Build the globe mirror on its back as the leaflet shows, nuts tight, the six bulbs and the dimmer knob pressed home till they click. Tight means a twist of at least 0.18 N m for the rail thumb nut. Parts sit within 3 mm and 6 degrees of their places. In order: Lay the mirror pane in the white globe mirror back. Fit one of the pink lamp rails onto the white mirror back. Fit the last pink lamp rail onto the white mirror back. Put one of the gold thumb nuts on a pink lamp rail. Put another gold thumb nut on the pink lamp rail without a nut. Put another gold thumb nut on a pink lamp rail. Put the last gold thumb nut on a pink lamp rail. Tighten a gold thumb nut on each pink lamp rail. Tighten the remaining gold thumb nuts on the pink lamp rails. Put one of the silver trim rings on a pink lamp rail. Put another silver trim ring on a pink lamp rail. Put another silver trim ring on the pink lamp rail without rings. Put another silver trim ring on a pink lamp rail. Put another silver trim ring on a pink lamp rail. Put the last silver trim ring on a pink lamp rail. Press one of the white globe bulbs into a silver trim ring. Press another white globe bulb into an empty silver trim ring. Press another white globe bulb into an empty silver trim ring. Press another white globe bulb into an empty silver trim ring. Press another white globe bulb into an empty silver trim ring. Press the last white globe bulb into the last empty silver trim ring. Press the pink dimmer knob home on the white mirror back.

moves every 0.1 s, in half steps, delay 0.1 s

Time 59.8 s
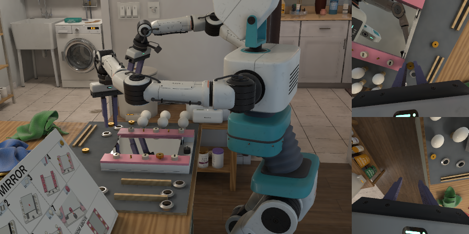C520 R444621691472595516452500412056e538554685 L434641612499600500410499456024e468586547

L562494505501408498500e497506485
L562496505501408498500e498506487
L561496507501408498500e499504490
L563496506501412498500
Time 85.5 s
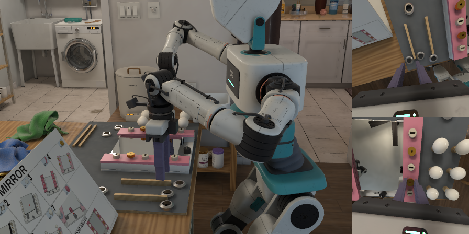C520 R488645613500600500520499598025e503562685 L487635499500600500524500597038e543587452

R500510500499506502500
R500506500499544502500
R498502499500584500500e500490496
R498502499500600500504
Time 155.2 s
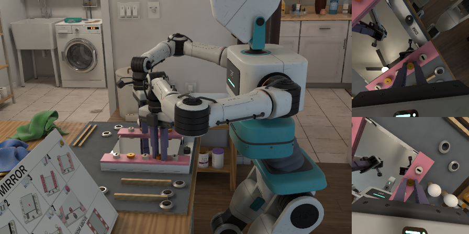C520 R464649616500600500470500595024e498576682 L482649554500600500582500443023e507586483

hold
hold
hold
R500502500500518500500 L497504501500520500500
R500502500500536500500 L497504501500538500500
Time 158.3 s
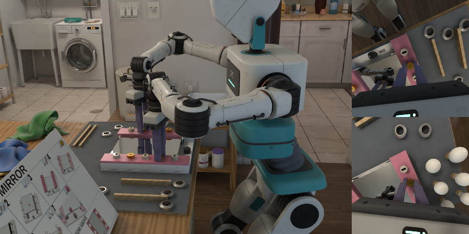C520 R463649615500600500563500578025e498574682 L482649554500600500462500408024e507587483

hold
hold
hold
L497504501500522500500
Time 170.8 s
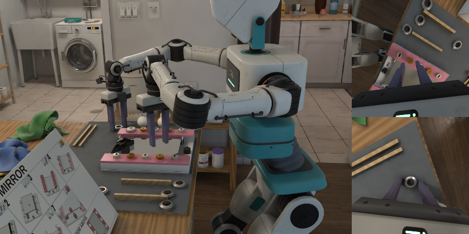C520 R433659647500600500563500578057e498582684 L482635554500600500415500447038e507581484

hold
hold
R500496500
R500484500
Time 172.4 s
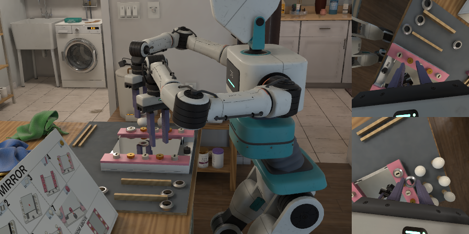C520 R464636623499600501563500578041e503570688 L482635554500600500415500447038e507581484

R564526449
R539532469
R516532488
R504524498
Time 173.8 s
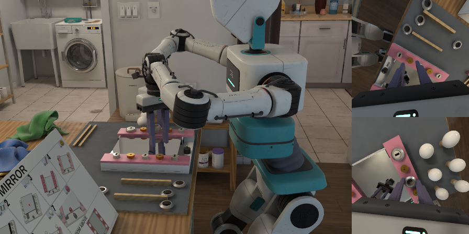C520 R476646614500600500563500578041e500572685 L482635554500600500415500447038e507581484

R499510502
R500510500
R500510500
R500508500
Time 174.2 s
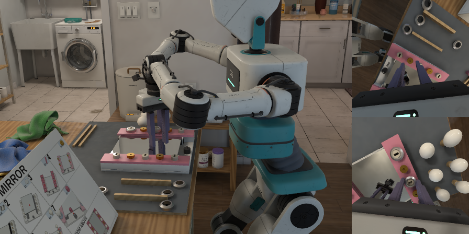C520 R476648614500600500563500578041e500573685 L482635554500600500415500447038e507581484

R500506500
hold
hold
R500502500500500500513
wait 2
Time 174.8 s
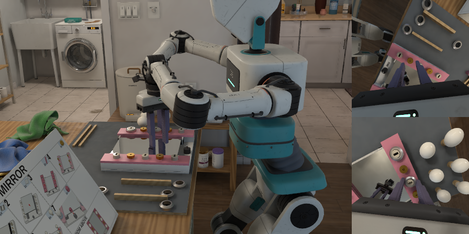C520 R476649614500600500563500578041e500573685 L482635554500600500415500447038e507581484

hold
hold
hold
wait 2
R498488499 L489502491500500500518
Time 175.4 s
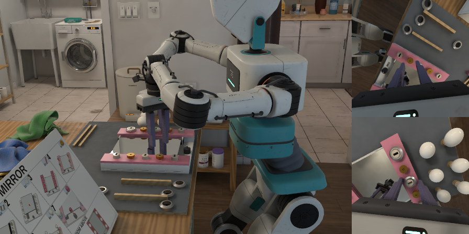C520 R476649614500600500563500578053e500573685 L482635554500600500415500447038e507581484

R499472502 L474504481
R500454512 L455508462
R499446530 L436512447
R498456556 L425516438
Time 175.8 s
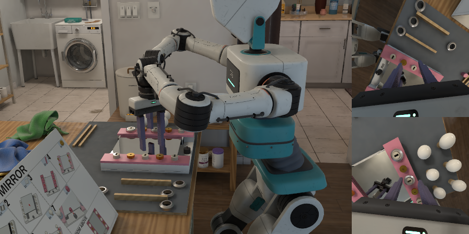C520 R476642616500600500563500578054e501571686 L475637548500600500415500447056e508582482

R496474583 L419516437e505502491
R497486597 L417514436
R498494603 L418514434
R498498603 L419518433
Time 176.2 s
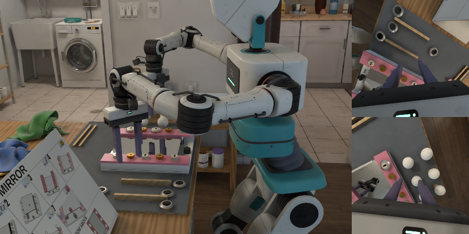C520 R475636635500600500563500578054e511571698 L457640534501600500415501447056e509583480

R496496604 L420518435
R496496604 L426520444
R497496602 L439524453
R497498597 L463528472
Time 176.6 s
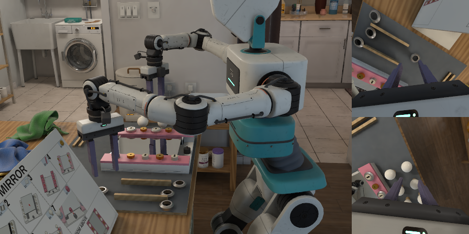C520 R474635658500600500563500578054e525576710 L441644520501600500415501447056e507585484

R497498589 L484526488
R499498566 L492516498
R498498540 L496508502
R499500518 L499506502
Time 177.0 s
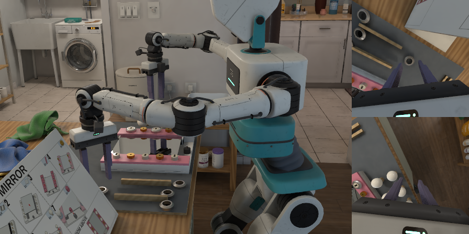C520 R474635674500600500563500578054e535579715 L437649517500600500415500447056e505587487

R500500504
hold
hold
Re500510500 L505510499
L511524497
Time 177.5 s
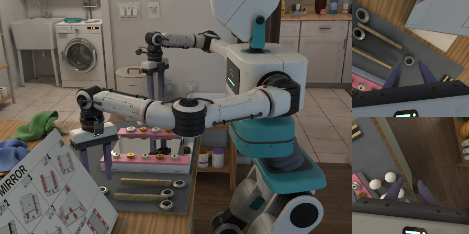C520 R474635676500600500563500578054e536580715 L437649517500600500415500447056e505587487

L508538498
L503542499
L500534500
L500518500
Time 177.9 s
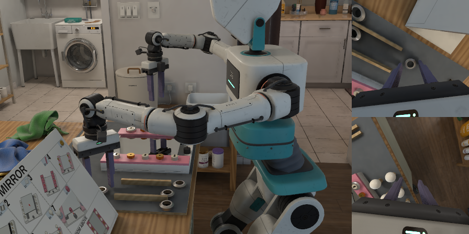C520 R474635676500600500563500578054e536581715 L438657517500600500415500447056e506592485

L500506500
hold
hold
L500502500500500500480
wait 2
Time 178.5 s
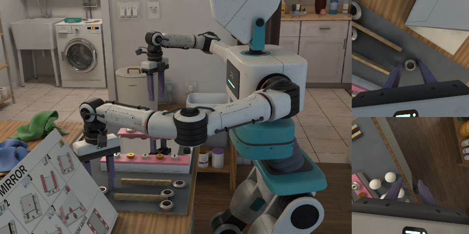C520 R474635676500600500563500578054e536581715 L438659517500600500415500447056e506593485

hold
hold
hold
L500496500500500500492
L500484500
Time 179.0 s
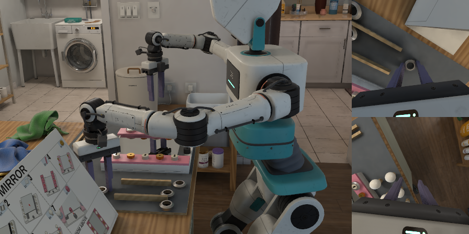C520 R474635676500600500563500578054e536581715 L438659517500600500415500447041e506593485

L501470510
L504464530
L509460556
L513458577500498500500
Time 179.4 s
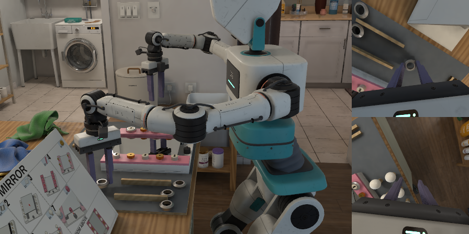C520 R474635676500600500563500578054e536581715 L439653521500600500415500447041e506591486

Re500498500 L515454590500496500500e482474540
L515454594501496498500e478472550
L515458594501496498500e482476552
L513462593
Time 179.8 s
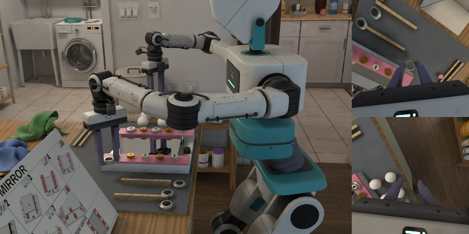C520 R474635676500600500563500578054e536581715 L442643541500600500417500445041e502586494

L512476579500498500500
L510502559
L505520535
L501528514
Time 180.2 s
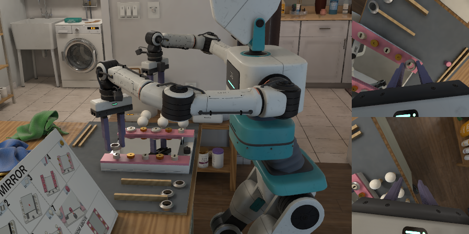C520 R474635676500600500563500578054e536581715 L445640557500600500418500443041e498583505

L501524503
L500516500
hold
L500502500
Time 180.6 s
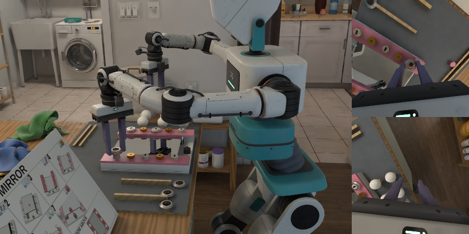C520 R474635676500600500563500578054e536581715 L445644558500600500418500443041e498586506

hold
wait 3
L500504500
L500506500
L500508500
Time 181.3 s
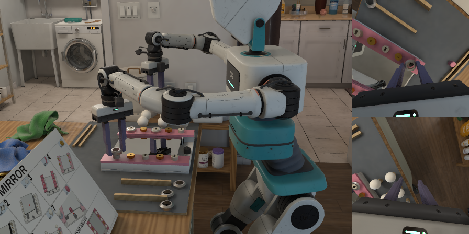C520 R474635676500600500563500578054e536581715 L445645558500600500418500443041e498586506

L500510500
L500510500
L500510500
L500510500
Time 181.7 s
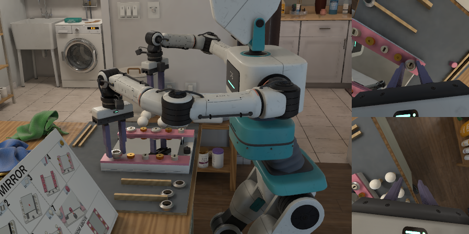C520 R474635676500600500563500578054e536581715 L445647558500600500418500443041e498587505

L500510500
L500508500
L500506500
hold
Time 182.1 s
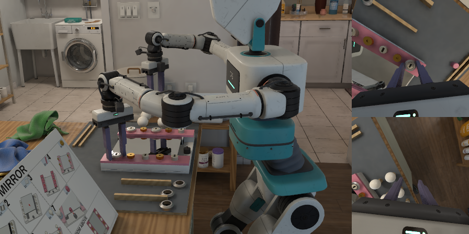C520 R474635676500600500563500578054e536581715 L445649558500600500418500443041e498589505

hold
L500502500500500500513
hold
hold
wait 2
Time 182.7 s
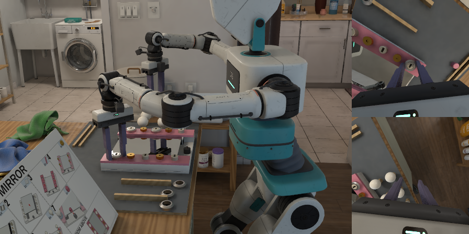C520 R474635676500600500563500578054e536581715 L445649558500600500418500443051e498589505

hold
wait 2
L502488501
L504472498500500500503
L512460486500504500500
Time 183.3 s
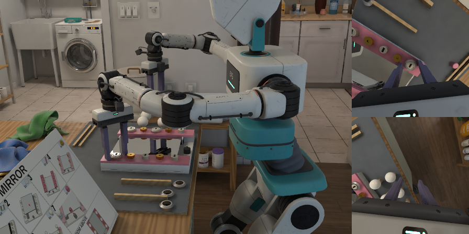C520 R474635676500600500563500578054e536581715 L445647558500600500418500443054e498588505

L529462470500512500500e514478455
L549476447500534500500
L566492430500558500500
L574502423501576498500
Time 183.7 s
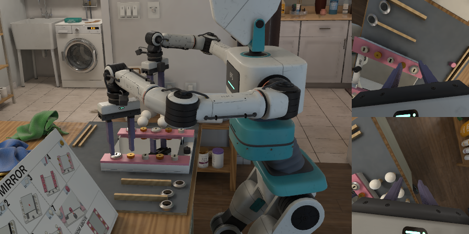C520 R474635676500600500563500578054e536582715 L453641549499600500409499460057e501585496

L577506422501584498500
L577506422498588499500e562504409
L576506419498588499500
L576508419499584497500
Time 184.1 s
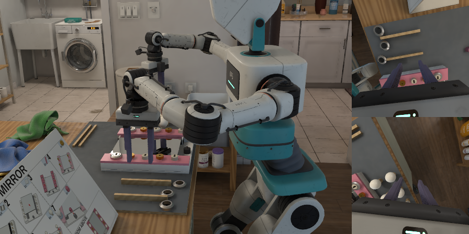C520 R474634676500600500563500578054e536581715 L470641532499600500402499522057e513587475

L575510421499574497500
L569512429499550497500
L557520441499524497500
L535526463501508498500
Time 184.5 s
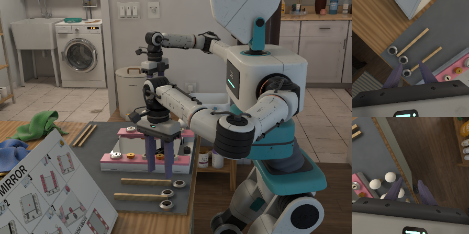C520 R474635676500600500563500578054e536581715 L486644516499600500423499563057e530589459

L516526484500502500500
L505520496498500499500
L501512498
hold
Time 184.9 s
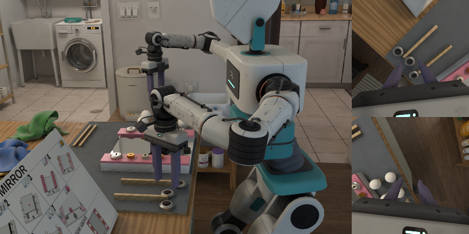C520 R474635676500600500563500578054e536581715 L489649512500600500424500565057e537591455

hold
hold
L501512498
L502526497
L502538497
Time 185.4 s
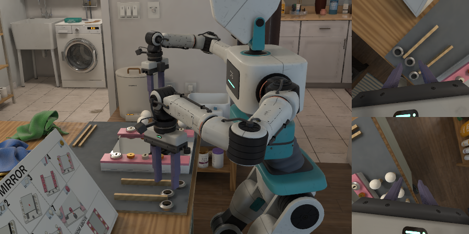C520 R474635676500600500563500578054e536581715 L489650512500600500424500565057e537591455

L500542500
L500532500
L500518500
L500508500
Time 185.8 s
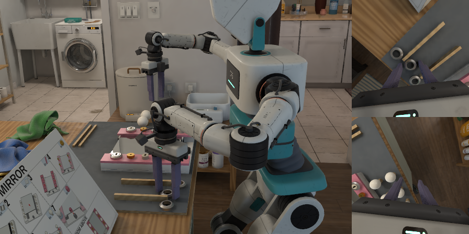C520 R474635676500600500563500578054e536581715 L489658511500600500424500565057e538594454

hold
L500502500500500500479
hold
hold
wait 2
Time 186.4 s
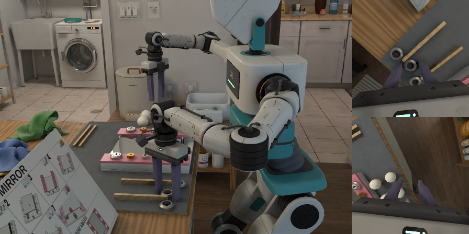C520 R474635676500600500563500578054e536581715 L489659511500600500424500565057e538594454

hold
L500500500
L500488500500500500492
L499474502
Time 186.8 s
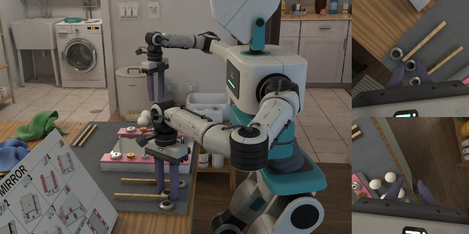C520 R474635676500600500563500578054e536581715 L489659511500600500424500565041e538594454

L502456517
L504444537500502500500e470476515
L508450562500506500500e456476525
L512460583501510498500
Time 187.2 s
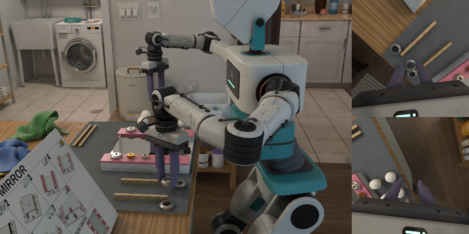C520 R474635676500600500563500578054e536581715 L490649517499600500425500566041e535591456

L513468593501512498500
L512470595500512500500
L512472595502510501500
L510476591502508501500
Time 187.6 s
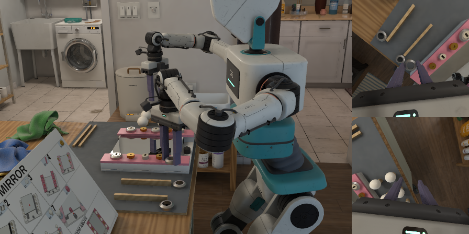C520 R474635676500600500563500578054e536580715 L493642537500600500431500572041e521588467

Re500502500 L508494574501506498500e454488556
L508510555
L504518530502500501500
L501522510
